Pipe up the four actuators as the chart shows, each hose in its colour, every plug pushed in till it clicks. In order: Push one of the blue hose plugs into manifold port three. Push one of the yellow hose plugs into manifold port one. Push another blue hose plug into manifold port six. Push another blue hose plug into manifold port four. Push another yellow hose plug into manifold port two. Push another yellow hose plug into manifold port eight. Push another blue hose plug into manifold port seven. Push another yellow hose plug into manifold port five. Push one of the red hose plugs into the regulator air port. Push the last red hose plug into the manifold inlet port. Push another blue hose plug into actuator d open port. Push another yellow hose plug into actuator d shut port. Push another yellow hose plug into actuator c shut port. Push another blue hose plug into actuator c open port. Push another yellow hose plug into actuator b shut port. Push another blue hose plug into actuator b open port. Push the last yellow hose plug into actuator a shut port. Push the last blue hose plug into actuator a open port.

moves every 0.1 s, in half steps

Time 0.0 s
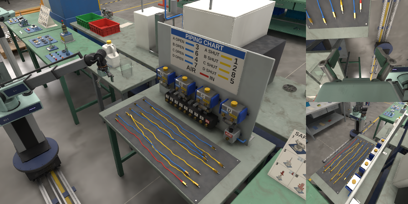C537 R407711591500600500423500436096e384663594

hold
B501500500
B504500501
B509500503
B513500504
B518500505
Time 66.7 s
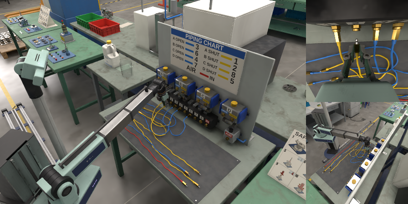C537 R515761588520596517564500424014e488710559

hold
hold
hold
hold
R507500504502500501500
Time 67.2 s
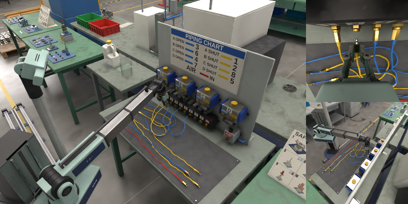C537 R515761588521596517564500423014e488710559

R515498510
R521498515
R521500518
R520500517
R518500515501500498500
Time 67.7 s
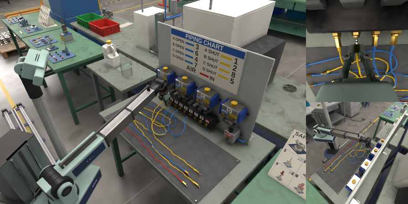C537 R518761590520596517564501424014e491710561

R517500514
R517500514
R517500511501500498500
hold
hold
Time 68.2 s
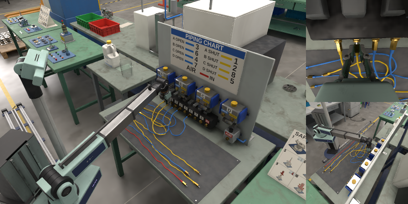C537 R520761592520596518565501424014e493710563

hold
R512500507503500497500
R517500511
R520500514
R523500516
R521500515504502495500
hold
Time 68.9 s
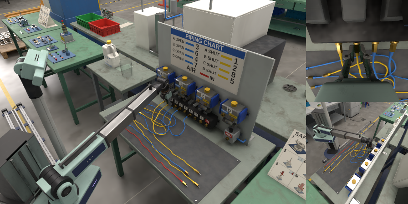C537 R521761593519597518565501424014e495710564

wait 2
R509500505503500497500
R504500501501500498500
R501500498
R498500496
hold
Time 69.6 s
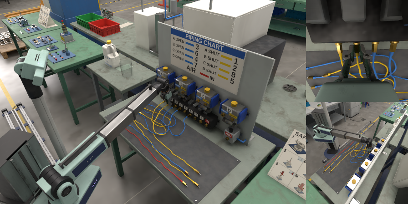C537 R521761593520596518565501424014e494710564

hold
R498500496498500499513
hold
hold
hold
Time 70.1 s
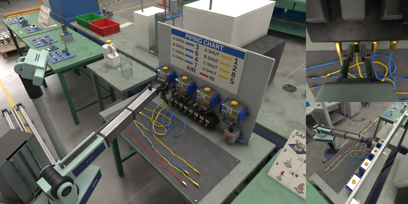C537 R521761593520596518565500424028e494710563

hold
hold
R497490497
R491472492
R481446482500504500500
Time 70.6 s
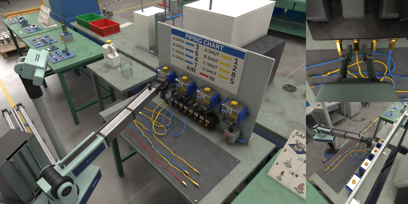C537 R520759592520596518565500424028e493708563

R473424470500512500500
R477420444500522500500
R491430411500530500500
R508452381500536500500
R522470365500540500500
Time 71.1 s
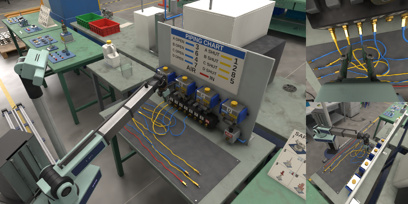C537 R518746578523596514551500414028e489697553

R530482358499542502500
R534490356499544502500
R539494357499544502500
R540498356500544500500
R540500356500544500500
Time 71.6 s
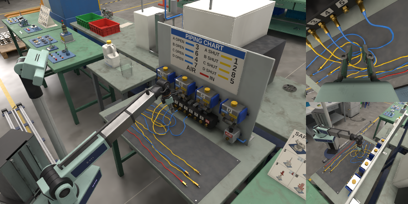C537 R525744550526596507524501403027e492695531

R540502356500544500500
R540502356499542502500
R541502357497542500500
R541502357497542500500
R540502356498544499500
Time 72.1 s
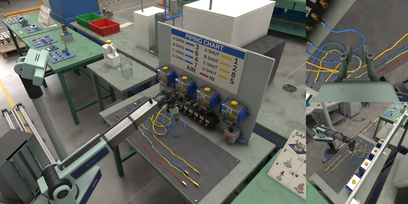C537 R533744522526597499496500400027e498696510

R540504356500544500500
R540504356500544500500
R540504356500544500500
R540504356500544500500
R540504356499544502500
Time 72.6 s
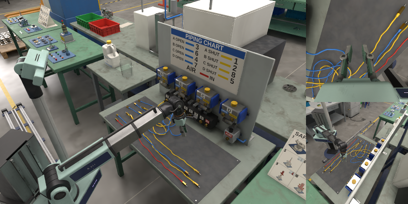C537 R540745494525597492466501406028e504696489

R540506356499542502500
R540508359499542502500
R540514359498542499500
R539522360498544499500
R539534360498544499500
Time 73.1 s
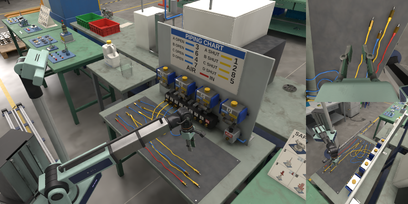C537 R548748466521597485441500419027e513698468

R534546372500542500500
R529562391500538500500
R521566419500532500500
R514564449499522502500
R508550472499514502500
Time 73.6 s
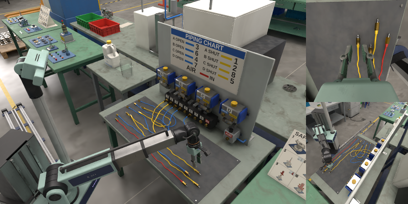C537 R553759448517597481424500434028e519708453

R503530490
R501516496
hold
hold
hold
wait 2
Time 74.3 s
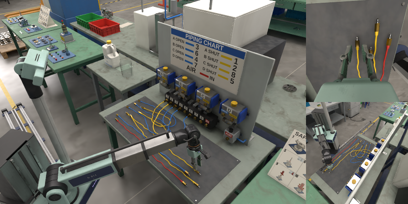C537 R553762447516597480423500436028e520711452

R501516498
R501532498
R501548496
R500554497
R500550497
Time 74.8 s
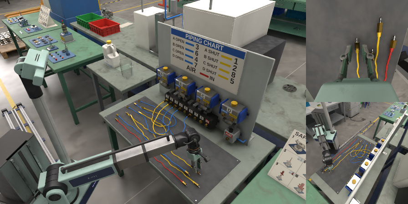C537 R553769447516597480423500436027e520716452

R501540498
hold
R500512500
hold
R500502500501500498472
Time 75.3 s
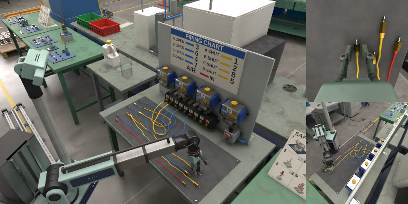C537 R553773447516597480423500436027e520720452

hold
hold
hold
hold
hold
R500482503
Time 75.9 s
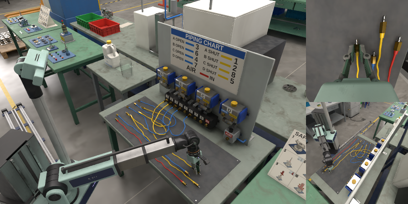C537 R553773446516597481423500436014e520721451

R500460506500498500500
R497436516498486499500
R495420527498470499500
R492418543498458499500
R490424559498452499500
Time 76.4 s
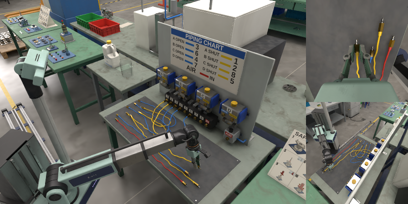C537 R553762450519596482431500427014e518711454

R488436573500450500500
R485448587500450500500
R485460592500450500500
R483472598498450499500
R485482599498450499500
